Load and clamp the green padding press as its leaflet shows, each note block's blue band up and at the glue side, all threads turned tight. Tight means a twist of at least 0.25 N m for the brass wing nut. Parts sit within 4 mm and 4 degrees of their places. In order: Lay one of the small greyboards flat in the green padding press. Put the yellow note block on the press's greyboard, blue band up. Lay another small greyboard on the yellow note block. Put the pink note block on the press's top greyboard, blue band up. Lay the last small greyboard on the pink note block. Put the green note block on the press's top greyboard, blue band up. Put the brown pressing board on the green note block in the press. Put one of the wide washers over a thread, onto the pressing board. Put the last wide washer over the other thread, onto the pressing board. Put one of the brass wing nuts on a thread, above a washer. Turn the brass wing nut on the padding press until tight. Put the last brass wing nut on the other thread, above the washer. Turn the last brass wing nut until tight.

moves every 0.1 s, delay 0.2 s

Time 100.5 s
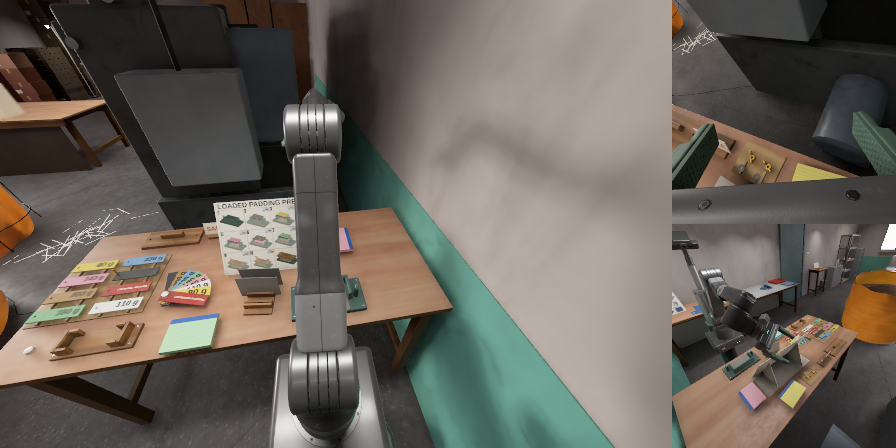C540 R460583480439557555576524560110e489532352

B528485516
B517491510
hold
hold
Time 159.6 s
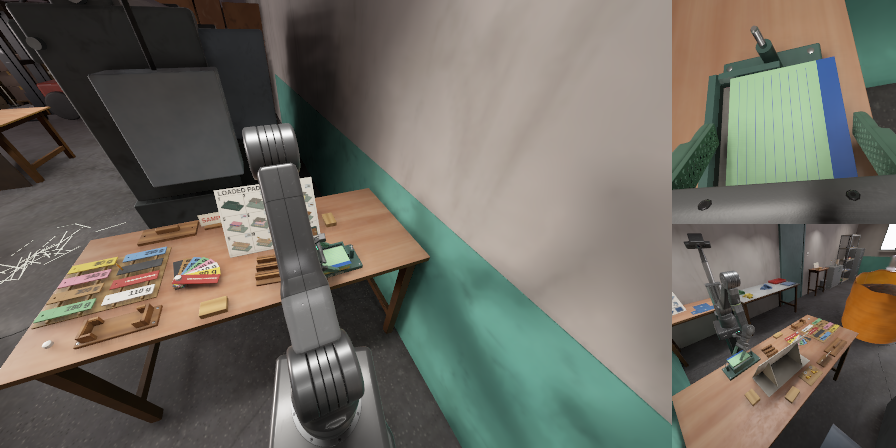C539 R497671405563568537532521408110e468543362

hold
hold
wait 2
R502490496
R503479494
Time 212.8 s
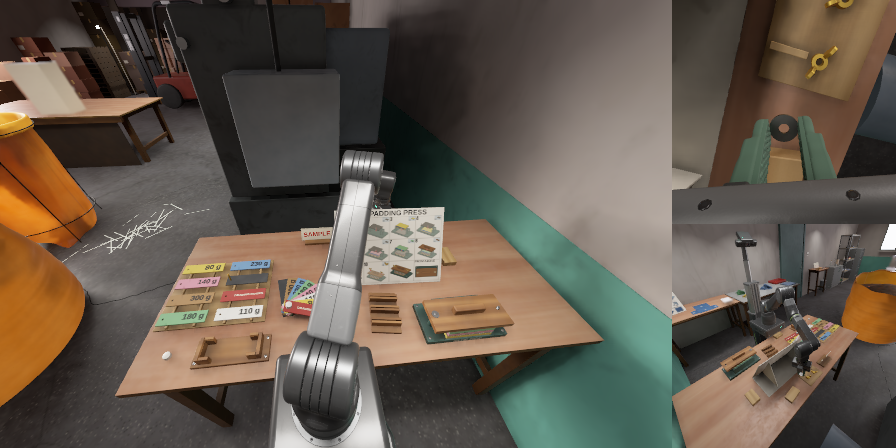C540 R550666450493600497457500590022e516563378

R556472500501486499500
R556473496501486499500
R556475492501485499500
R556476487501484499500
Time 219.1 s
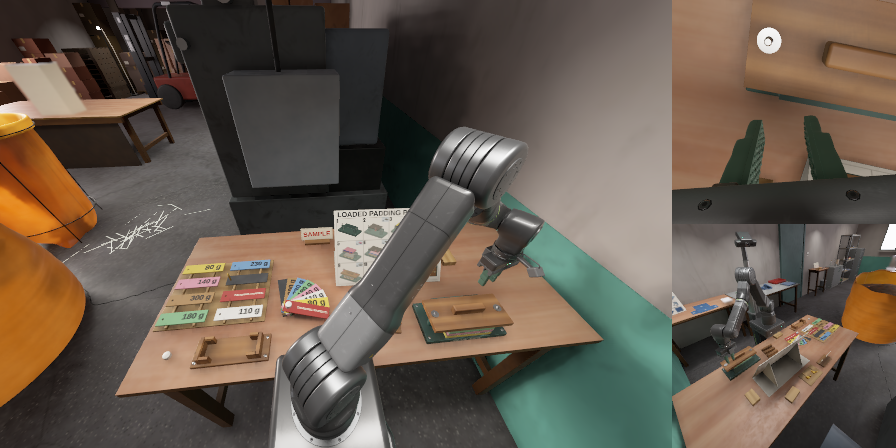C539 R620650363505600501407505463032e552537331

R456470536501491499500
R454470534501491499500
R453470533501492500500
R452471532500491500500
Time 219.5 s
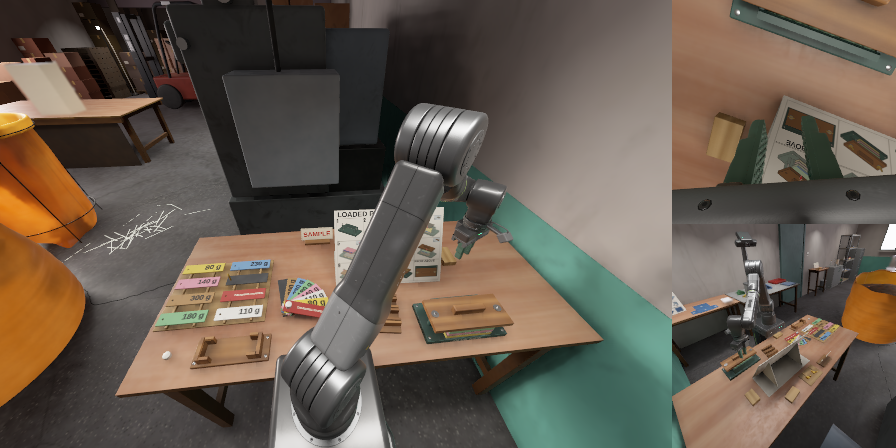C539 R603637380507600502413507451028e537529333

R453472533500490499500
R454473536500489498500
R456475539500489498500
R458478541499488498500
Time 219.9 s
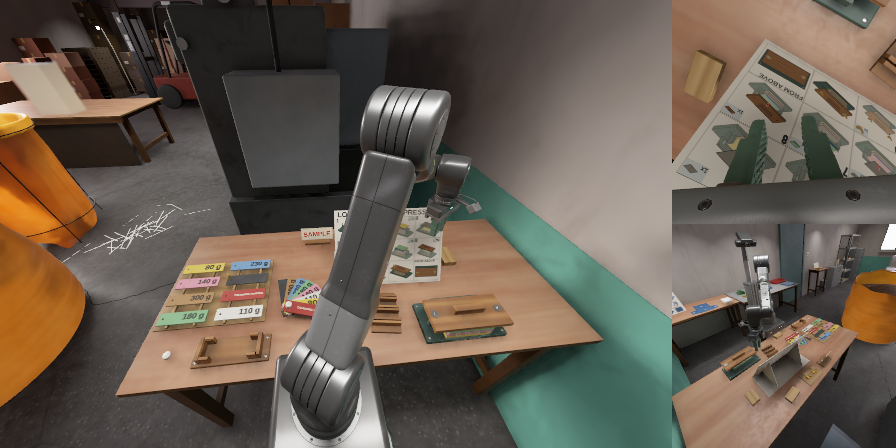C539 R581623397509600503423509437028e520522334

R459481545499488497500
R459486547500488497500
R460493548501489497500
R461499549501491497500
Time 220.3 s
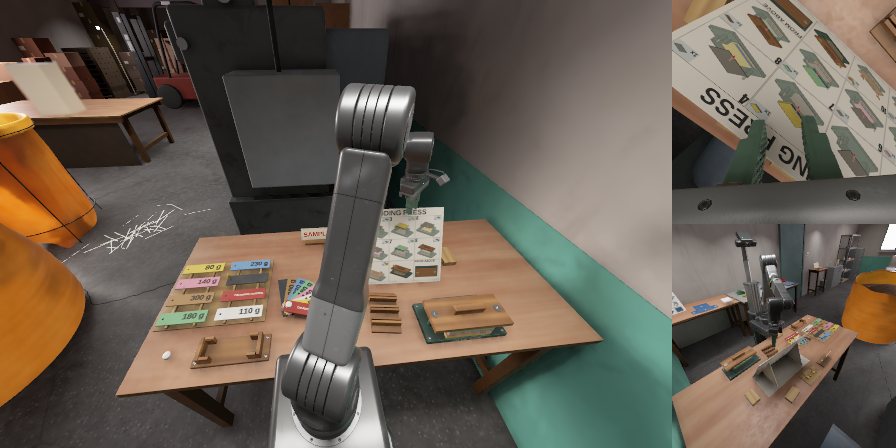C539 R565616414512599503434511426028e514523338

R461510547500493498500
R461519545501494499500
R462529540501497501500
R463537534501500502500
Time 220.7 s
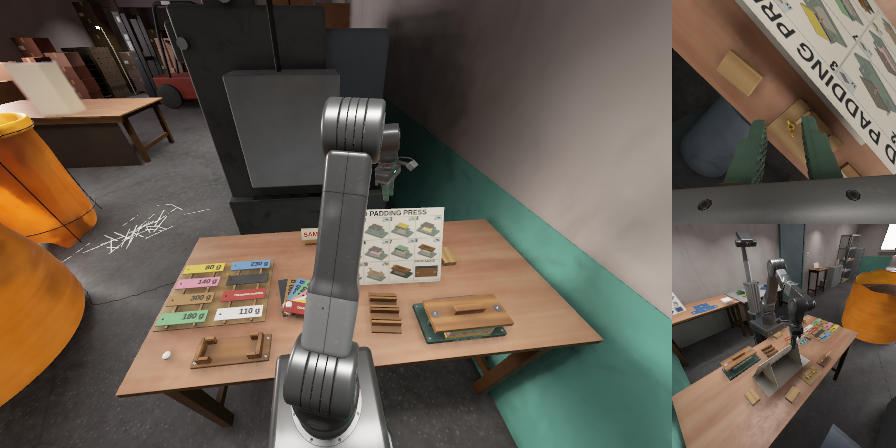C539 R549618435516599505444513418028e507529349

R465545528501503503500
R467549522500504505500
R470553516499506506500
R472556511499508506500
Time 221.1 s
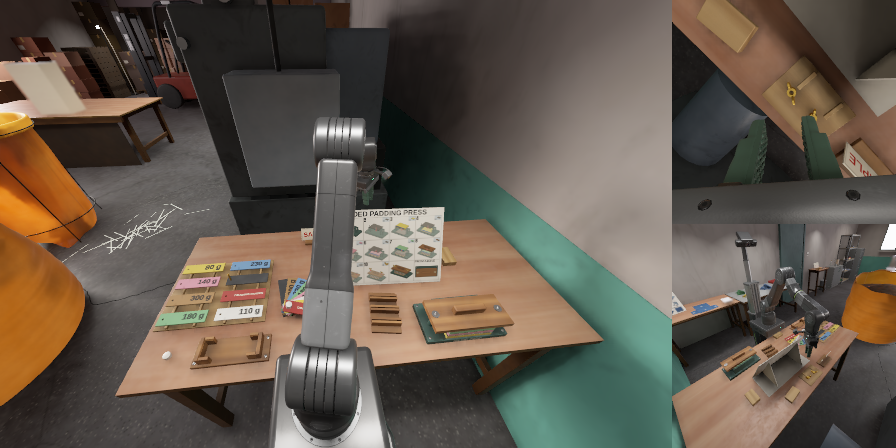C540 R534635450513599505443511419028e502540363

R474557506499509506500
R476554502499509506500
R481544499499508505500
R487531499499506503500
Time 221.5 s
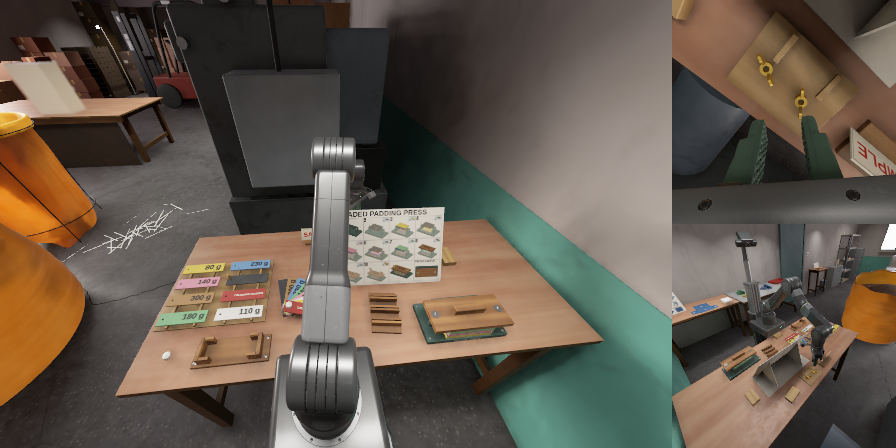C540 R522660454504600502433504426028e499553374

R493515499
hold
hold
hold
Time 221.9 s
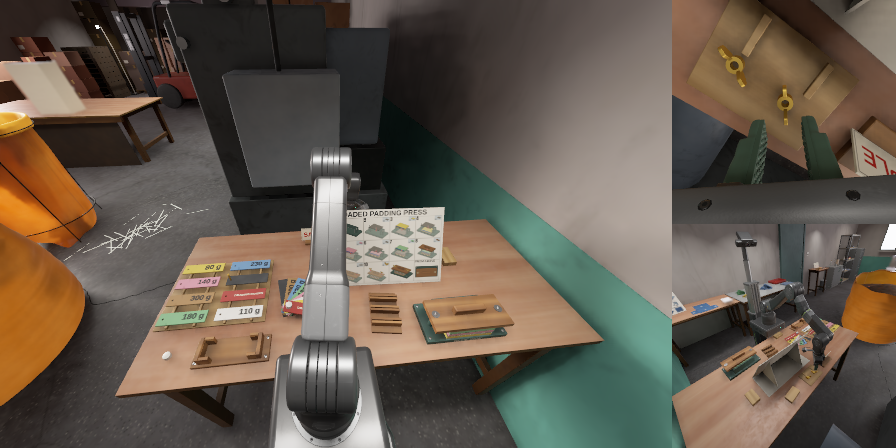C540 R517671454501600500428501431028e497561379

hold
hold
R500499498
R501499498
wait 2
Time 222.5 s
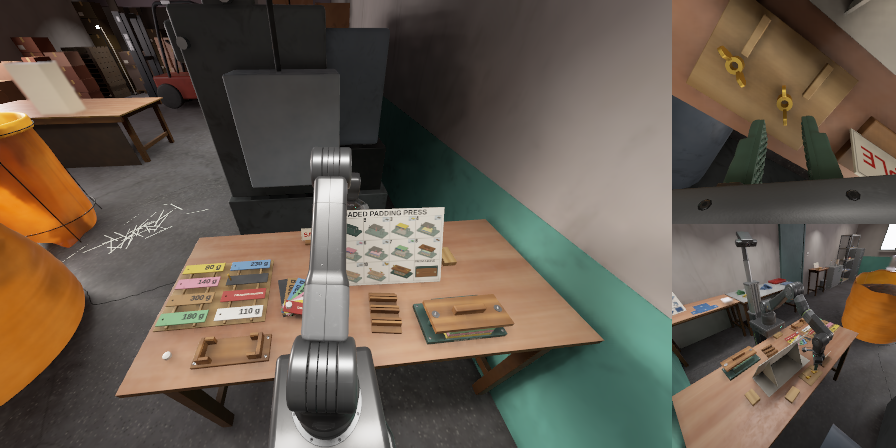C540 R517671454500600501428501431028e497560379

hold
R499510498500502500500
R499520498500504501500
R499524498
R500521499501502500500
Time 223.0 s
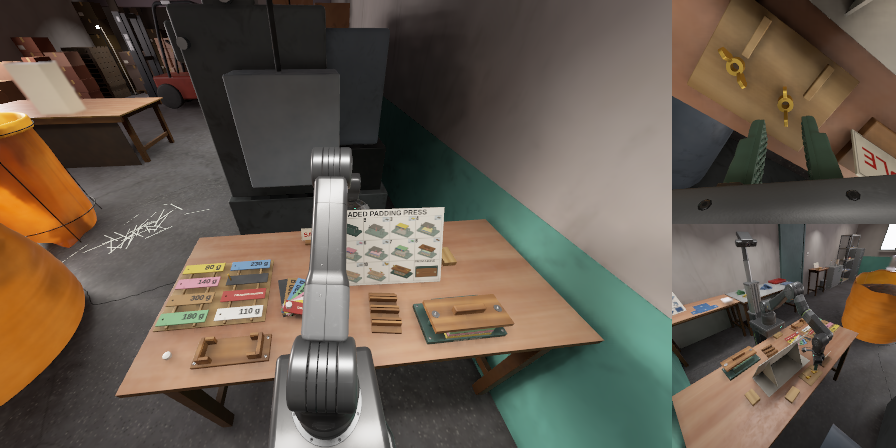C539 R517672454500600501427501431028e498561380

R500519498
R499516499
R499509499
hold
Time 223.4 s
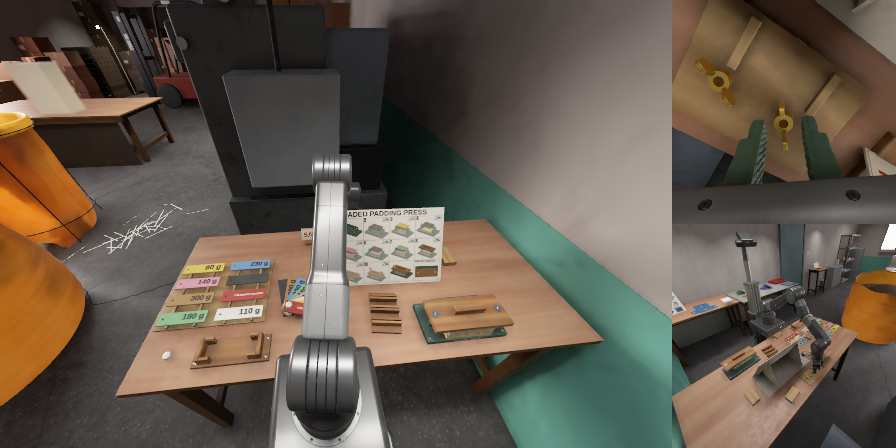C540 R517682454500600501425500434028e498566383

R500500499500500500472
hold
hold
hold
hold
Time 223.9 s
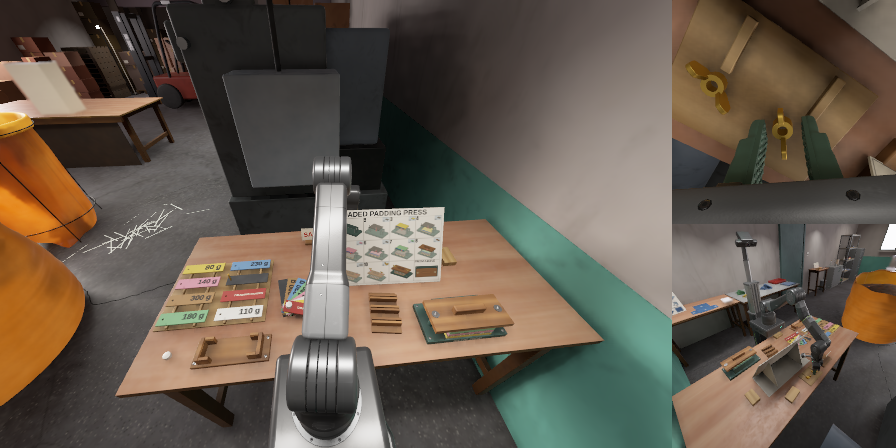C540 R517685454500600501425500434028e498568384

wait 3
R501486500
R505473501
R517465505
R529464509
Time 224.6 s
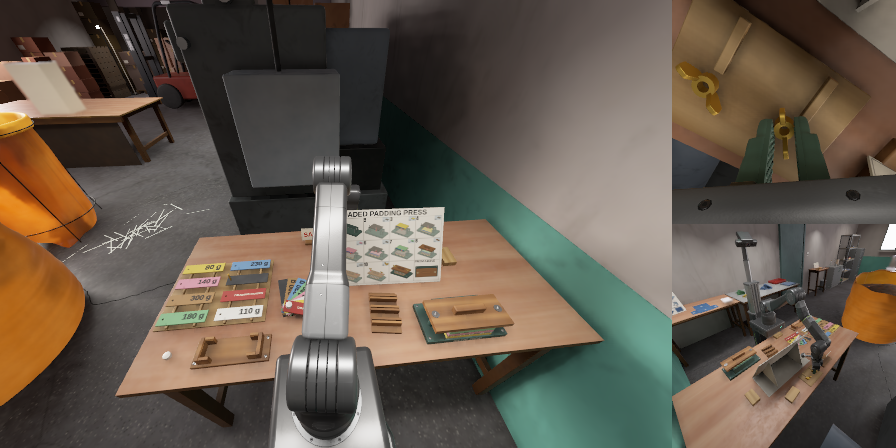C540 R517683454500600500425500434016e498567383

R534458506502499500500
R531452500505498499500
R526445491506497498500
R522443485507496498500
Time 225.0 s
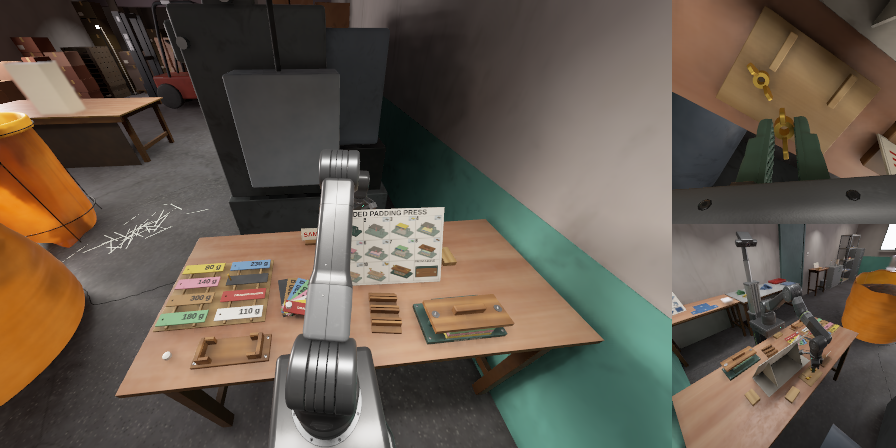C540 R528667456500600502425501434016e503561379

R520444480507495498500
R521446476507495498500
R523447474508495497500
R524449471508495496500
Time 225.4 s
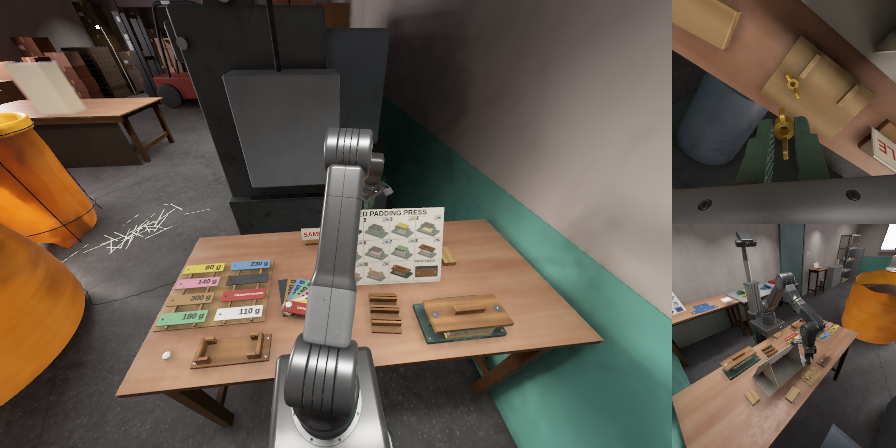C540 R538644451502599512429510430016e507544366

R524452467507494495500
R525456463506494495500
R526461459506494495500
R526467454505494494500
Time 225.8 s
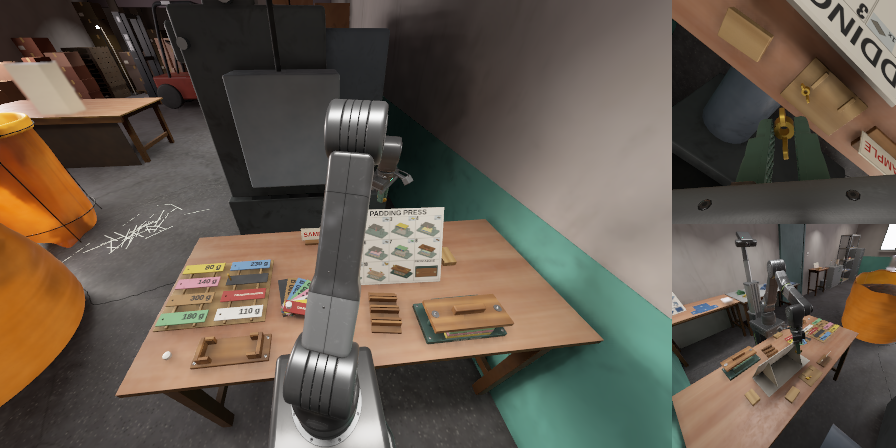C539 R550620437507597525437524426016e509525343

R526476449504494494500
R526486445502495494500
R524497442499495494500
R522507441497496495500
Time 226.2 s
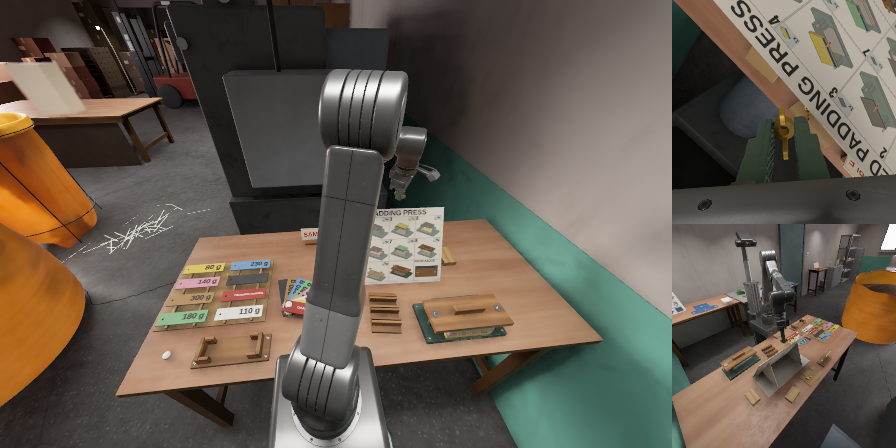C539 R560608420511594532445533423016e508517328

R519516442496497497500
R517523443495497498500
R515529445493498499500
R513533446492499500500
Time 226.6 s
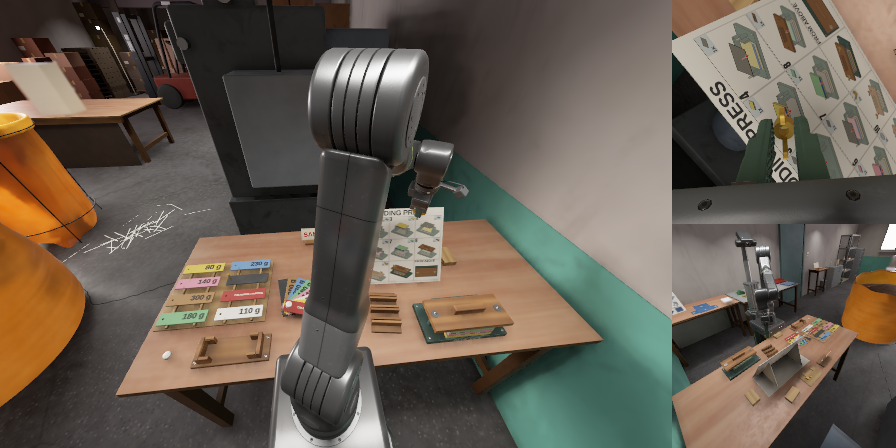C539 R569610395515594531453534419016e508512314

R510537448492499501500
R509539449491500503500
R508541451491500504500
R506543453491501505500
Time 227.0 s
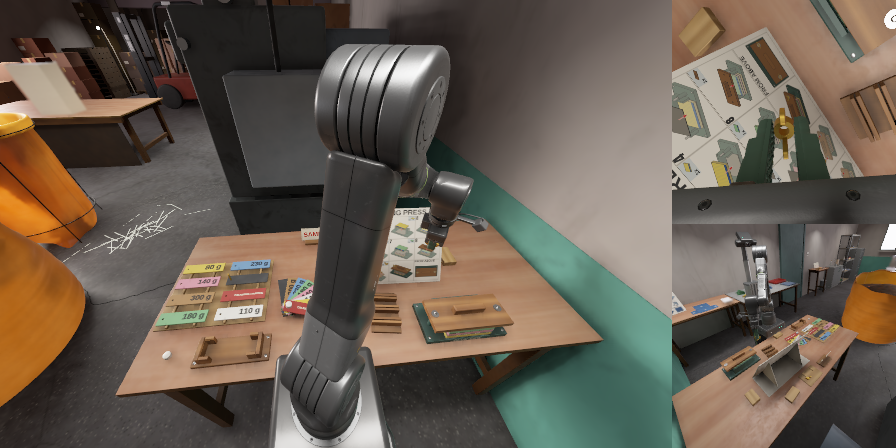C539 R575625372514597522455526415016e511512311

R504545456491501506500
R503544460491501507500
R501536469493501506500
R500525479495501504500
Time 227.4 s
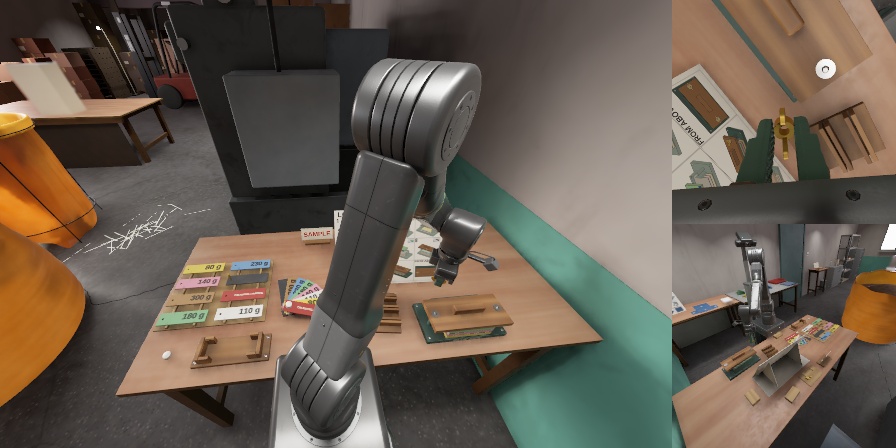C539 R578643351506599509453511412016e521515316

R499512489
R499503496
R499499499
hold
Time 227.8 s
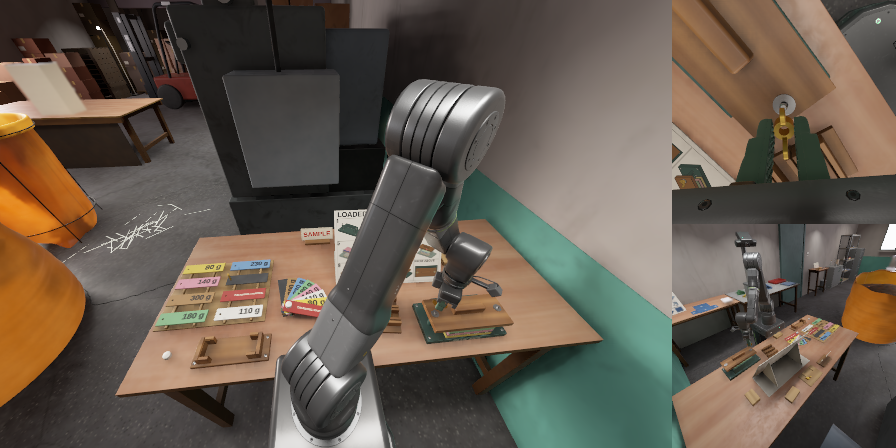C539 R578655342500600501451501413016e530520320

hold
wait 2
R499500501
hold
hold
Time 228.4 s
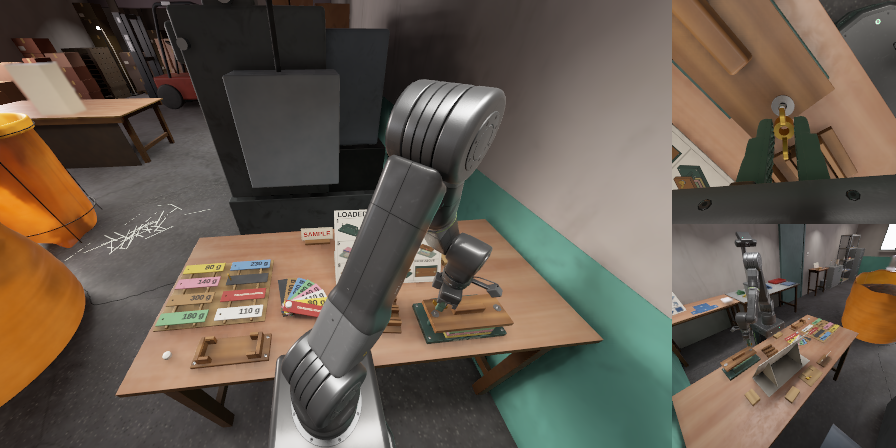C539 R578655342500600501451501413016e530520320

hold
R499506499
R500513499
R500515499
R500513499
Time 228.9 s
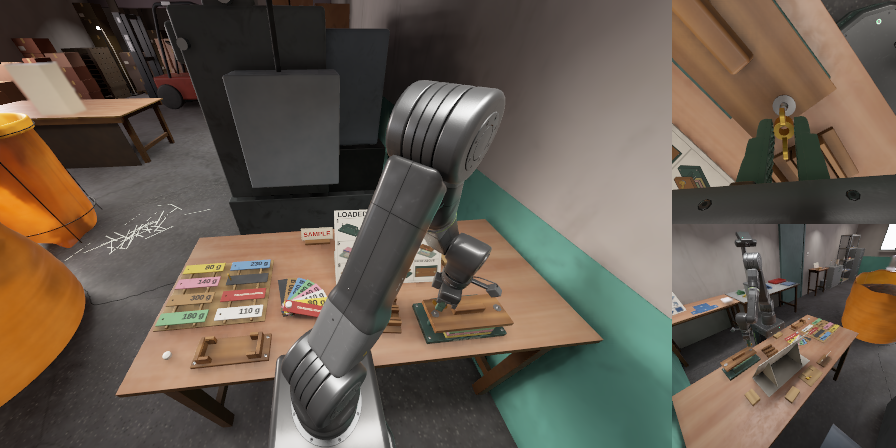C539 R578656342500600501451501413016e531520321

R499510499
R499507499
R500505500
R500504500
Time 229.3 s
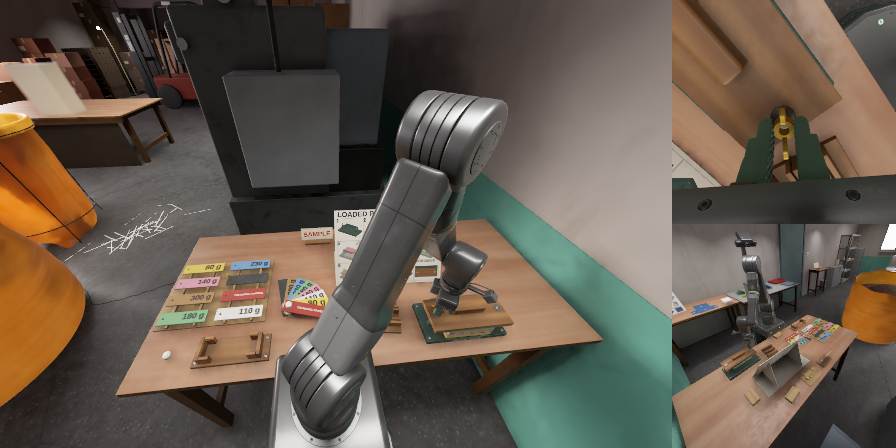C539 R579662341500600501451501413016e535523324

hold
R498503498499504500500
R498503498499523500500
R498503498499544501500
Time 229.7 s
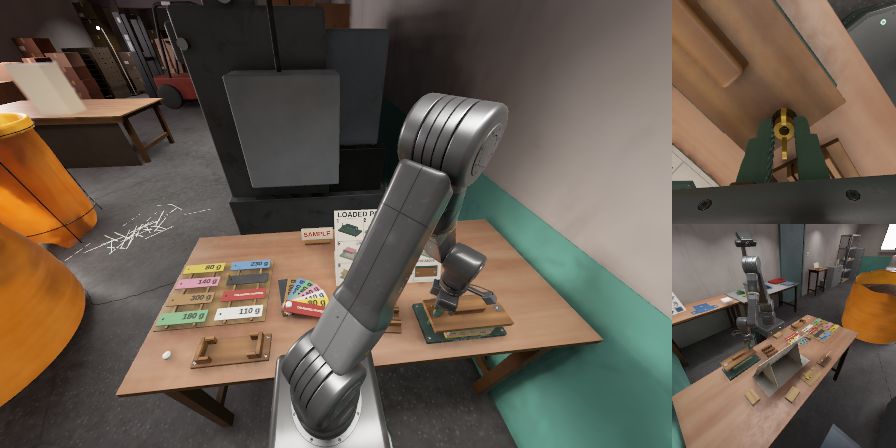C539 R579663342500600502451501413016e536524325

R498503498500555501500
R498503498500557500500
R498503498499557500500
R498502498499556501500
